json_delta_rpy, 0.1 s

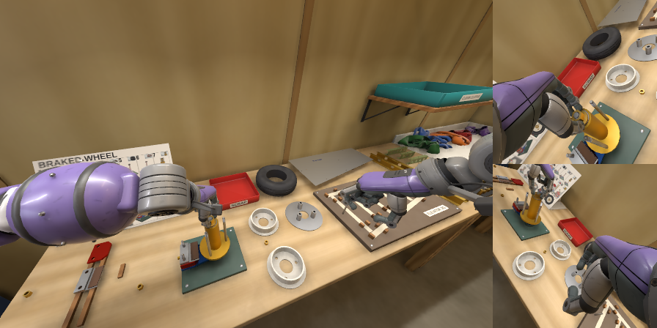R 420 -263 1068, 0 0 -100, 71 71 0, 20, tips 17 23 106, 17 71 107, 6 43 74, -10 40 66. L 454 108 1005, 0 0 -100, -99 10 0, 16, tips 15 -31 124, 24 -63 126, 6 -62 126, -10 -40 66. Base. Head 1 33. Camera 160 2 1374, 84 2 -54, 2 -100 0

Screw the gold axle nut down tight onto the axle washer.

{"left": {"position": {"x": 0.3, "y": 0.2, "z": 0.0}, "rotation": {"roll": 0.0, "pitch": 0.2, "yaw": -10.5}, "grip": 0.16, "middle": {"middle_x": 0.0, "middle_y": -2.3, "middle_z": 0.2}}}
